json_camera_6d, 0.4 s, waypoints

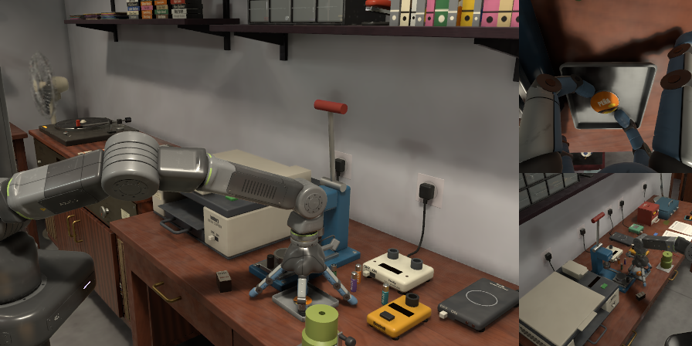R 99 293 1120, 1 96 29, -14 29 -95, 46, tips 0 -31 133, 111 0 132, 0 31 133, -115 0 129. Camera 617, -1 -95 -30
{"arm": {"position": [0.099, 0.293, 1.120], "rotation": [0.989, 0.029, -0.142, -0.144, 0.293, -0.945], "gripper": 0.046, "thumb": [0.000, -0.031, 0.133], "index": [0.111, 0.000, 0.132], "middle": [0.000, 0.031, 0.133], "ring": [-0.115, 0.000, 0.129]}}

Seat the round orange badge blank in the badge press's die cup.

{"arm": {"position": [0.099, 0.294, 1.120], "rotation": [0.990, 0.030, -0.141, -0.144, 0.295, -0.945], "gripper": 0.031, "thumb": [0.000, -0.025, 0.132], "index": [0.114, 0.000, 0.129], "middle": [0.000, 0.024, 0.132], "ring": [-0.114, 0.000, 0.129]}}
